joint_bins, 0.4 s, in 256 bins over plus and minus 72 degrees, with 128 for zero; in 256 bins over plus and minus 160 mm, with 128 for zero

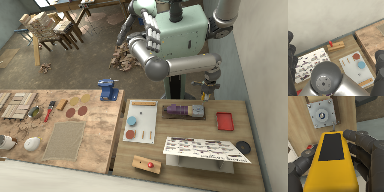R joints 110 -12 -103 104 -68 15 44, 337 139 226, -1 2 -100, -96 29 2, 35, tips 0 -31 144, 23 20 146, 0 22 146, -23 19 146. L joints 163 -1 -82 80 -78 24 -120, 389 -186 774, 69 -39 -61, -58 -80 -15, 126, tips 0 76 145, 23 -74 147, 0 -74 147, -23 -74 147. Torso joints 861. Base. Camera 778 -112 1087, -50 -15 -85, 5 98 -21

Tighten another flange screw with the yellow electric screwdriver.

127 127 127 127 128 127 128 42 128 128 128 128 128 128 128 128 128 128 128 128 128 128 128 128 128 128 128 255 128 128 128 128 128 128 128 128 128 128 128 128 128 128 128 128
